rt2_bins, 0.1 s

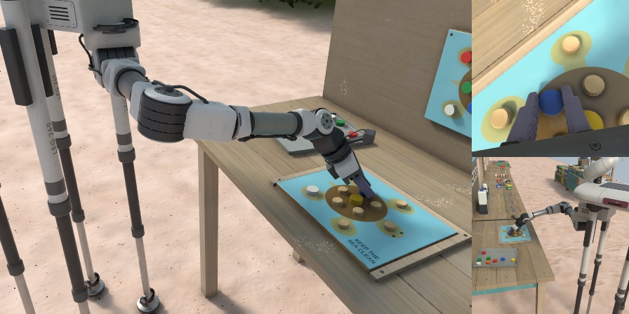R 895 68 34, 63 20 -75, 30 -95 0, 29. Base. Camera 866 -817 570, -30 82 -49, 93 35 3

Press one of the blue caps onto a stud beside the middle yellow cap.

0 128 128 127 128 128 128 254 128 128 128
